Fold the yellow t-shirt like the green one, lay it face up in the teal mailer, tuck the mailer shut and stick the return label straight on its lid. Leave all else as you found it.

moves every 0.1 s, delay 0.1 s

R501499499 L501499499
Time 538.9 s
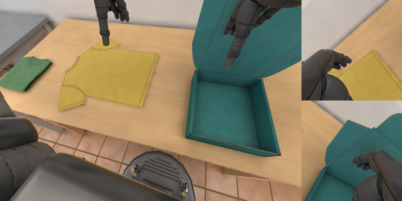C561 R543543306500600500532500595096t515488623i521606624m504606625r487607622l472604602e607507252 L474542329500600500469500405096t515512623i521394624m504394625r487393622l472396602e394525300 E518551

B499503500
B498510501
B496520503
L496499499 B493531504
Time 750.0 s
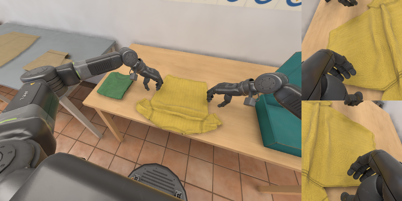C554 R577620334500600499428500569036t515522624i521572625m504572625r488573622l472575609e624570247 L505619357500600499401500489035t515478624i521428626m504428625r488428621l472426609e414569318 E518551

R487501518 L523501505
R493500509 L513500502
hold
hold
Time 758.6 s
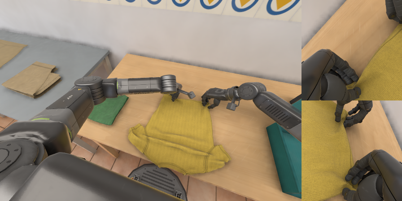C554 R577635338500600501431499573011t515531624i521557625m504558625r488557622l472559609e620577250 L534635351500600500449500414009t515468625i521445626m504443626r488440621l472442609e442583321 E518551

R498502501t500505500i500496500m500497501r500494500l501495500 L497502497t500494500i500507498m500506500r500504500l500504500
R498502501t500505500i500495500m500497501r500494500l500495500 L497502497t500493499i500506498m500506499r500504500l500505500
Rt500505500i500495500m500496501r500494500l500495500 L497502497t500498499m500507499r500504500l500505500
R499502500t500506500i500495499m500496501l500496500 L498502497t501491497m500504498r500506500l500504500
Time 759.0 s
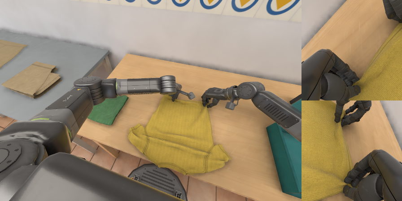C554 R576635339500600500431500573001t515536625i521551626m504552625r487550622l472552609e619577251 L533635351500600500449500414002t515465625i521449626m504447626r488445621l472448609e441583321 E518551

Rt500507500m500496501 L498503497t502479493i499511496m501506497r500508500
Rt500505499i500498500m499500500 Lt503468487i498517493m501508495r500506500
Rt501518494i499491497m500496498 L499502498t504465484i497519492m501509495
Rt503529488i498485494m501493497 Lm500510495
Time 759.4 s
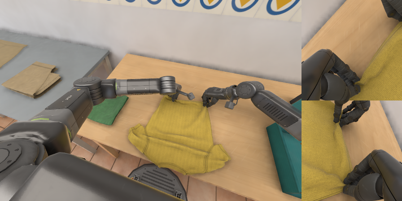C554 R576635339500600500431500573000t515536626i522550625m504550625r488547622l472549609e619577251 L533635350500600500449501414000t515463625i521449626m504448626r488453622l472451609e441583321 E518551

R500502499t504537482i497481491m501491495
Rt505536483
Li497519491
Rt505535483 Lt504465484
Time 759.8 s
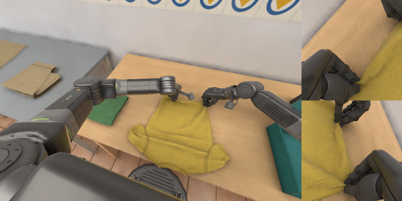C554 R576635339500600500431500573000t514538625i521549625m503549625r488547622l472549609e619577251 L533635350500600500449500414000t515463625i522449626m502449626r488453622l472451609e441583321 E518551

Rm502491496
hold
R501499499 L499500500
R501496500 L499496501
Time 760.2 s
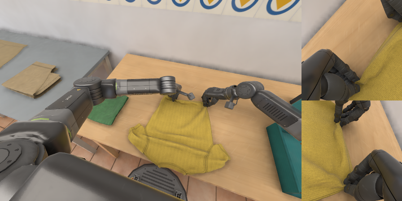C554 R576635339500600500431500573000t514538625i521549625m505550625r488547622l472549609e619577251 L533635350500600500449500414000t515462625i522448626m502449626r488453622l472451609e441583321 E518551

R502492502500501500500 L500491502i497521490m502511494
R502488504500502500500 L501486503
R502485504500502500500 L502483504m503510495
R502484504500502500500 L502482504t504466483
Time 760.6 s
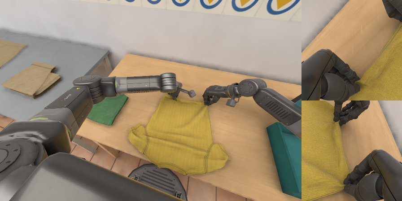C554 R577631340500600500433500574000t514539625i521549625m505550626r488547622l472549609e619576251 L533631351500600500449500414000t515462625i522448626m502449626r488453621l472451609e441581321 E518551

R502484504500502500500 L501481504
R503483504500502500500 L501481504
R502484504500502500500 L502482504
R502485504500502500500 L502484504
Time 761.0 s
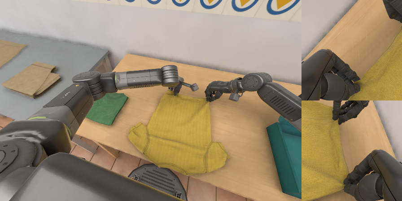C554 R578625342500600500435500576000t514539625i521549625m505550626r488547622l472549609e620573252 L534623353500600500449500414000t516462625i522448626m504449626r488453621l472451609e442578323 E518551

R502486504 L501485504499500500500
R501488503500501500500 L500487503
R500492502 L500490502
hold
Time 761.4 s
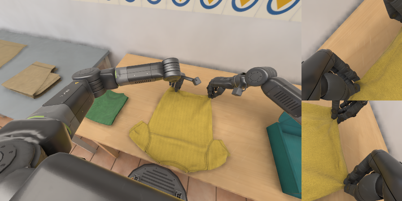C554 R579621344500600500436500577000t514539625i521549625m505550626r488547622l472549609e620571253 L535618355500600499449499414000t516462625i522448626m504449626r488453621l472451609e443575324 E518551

hold
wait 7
L499498500
R496497501 L496495501e497494502
R492496503 L492491502
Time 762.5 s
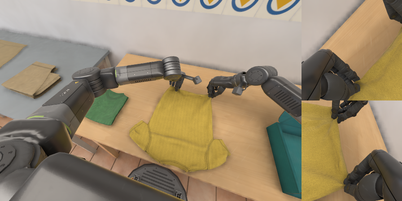C554 R579621344500600500436500577000t514539625i521549625m505550626r488547622l472549609e619571253 L535618355500600499449499414000t516462625i522448626m504449626r488453621l472451609e443574324 E518551

R490495505 L490489503
R490496505500501499500 L490489504501500500500
R491496505 L492489505
R492497505 L493491505
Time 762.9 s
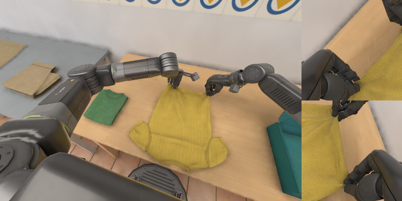C554 R575619346500600500437500577000t514539625i521549625m505550626r488547622l472549609e618571256 L531614357500600500449500414000t516462625i522448626m504449626r488453621l472451609e440572325 E518551

R494498505 L495494505
R496499505 L496496504
R499499504 L498498504
R501500504 L501501504
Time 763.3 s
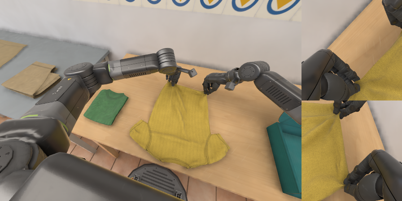C554 R573619348500600500437501578000t514539625i521549625m505550626r488547622l472549609e616571259 L530612359500600500449500414000t516462625i522448626m504449626r488453621l472451609e439571325 E518551

R505503503501501500500 L505507504
R508508503 L509512505
R512510502500501500500e500501499 L512516505
R513511502500502500500 L513517505
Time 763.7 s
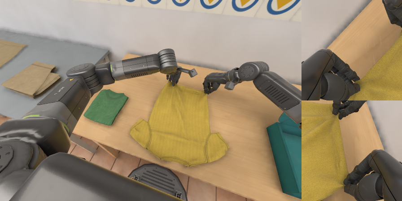C554 R576621350500600500438500578000t514539625i521549625m505550626r488547622l472549609e616572259 L532616361500600500449500414000t516462625i522448626m504449626r488453621l472451609e443573324 E518551

R515510502 L514516504
R515510502500502500500 L515515504
R515509502500502500500 L515515503
R513509502500502500500 L514514503
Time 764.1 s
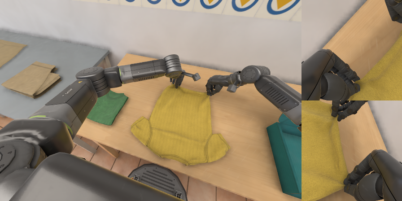C554 R582626351500600500440500580000t514539625i521549625m505550626r488547622l472549609e615573258 L539623363500600500449500414000t516462625i522448626m504449626r488453621l472451609e449576324 E518551

R510508502500502500500 L511513504
R507507502 L508512504
R506507502501501499500 L505511503
R504507501 L504510503
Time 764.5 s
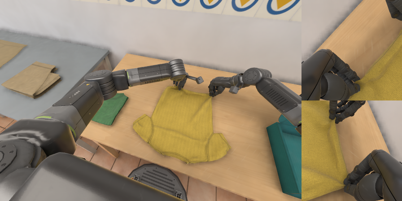C554 R586630352500600500441500581000t514539625i521549625m505550626r488547622l472549609e615575258 L543629365500600500449500414000t516462625i522448626m504449626r488453621l472451609e454578322 E518551

R503505501500501500500 L503508503
R501504501 L502506502
R500502501 L500503501
hold
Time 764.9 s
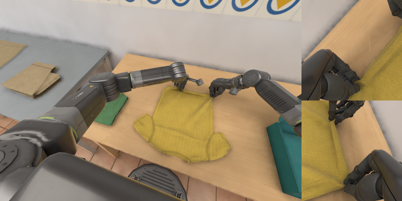C554 R588633353500600500442500582000t514539625i521549625m505550626r488547622l472549609e614576259 L545633366500600500449500414000t516462625i522448626m504449626r488453621l472451609e456580322 E518551

hold
hold
hold
hold
hold
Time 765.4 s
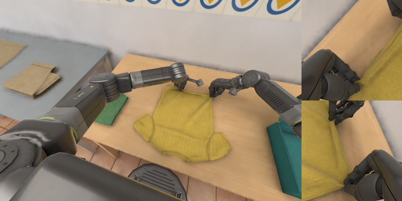C554 R588633353500600500442500582000t514539625i521549625m505550626r488547622l472549609e614576259 L545633366500600500449500414000t516462625i522448626m504449626r488453621l472451609e456580322 E518551

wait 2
L500499501501500500500t503467485i497520491r500499500l500499500
L500499502502500499500t501481492i498508497m500500498r499492501l498493501
L501499502502500499500t500503498i499491499m500491498r499484502l498483501
L501499502502500499500t500516499i500483500m500478501r499475502l500478500
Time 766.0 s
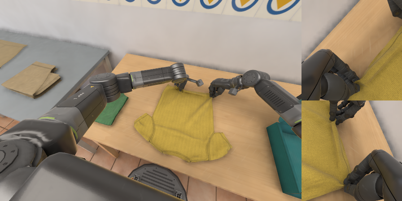C554 R588633353500600500442500582000t514539625i521549625m505550626r488547622l472549609e614576259 L545633367500600502449502414001t515461624i521446626m504445625r487445623l470443610e456580322 E518551

L501499503502500499500t500519500i500481499m500482500r501482500l502484499e502497501
L500500503502500499500r501491498
L500499503502500499500t500505500i500495499m500498499l501496500
L500499502502500499500
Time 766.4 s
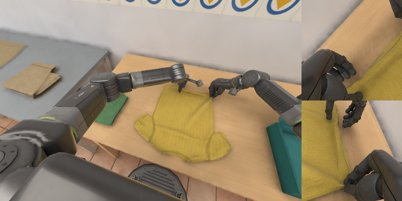C554 R588633353500600500442500582000t514539625i521549625m505550626r488547622l472549609e614576259 L546633369501600504449505414036t515479624i521428625m504428625r488428622l472427609e456579322 E518551

L501499502502500499500i500501500l500499500
L501499502503500499500
L501499502
L500499502502500499500
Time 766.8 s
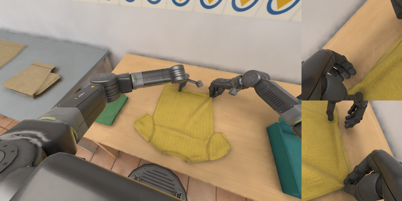C554 R588633353500600500442500582000t514539625i521549625m505550626r488547622l472549609e614576259 L547633370503600508449508414036t515479624i521428625m504428625r488428622l472426609e457580322 E518551

L500499503502500499500
L500499503502500499500
hold
hold
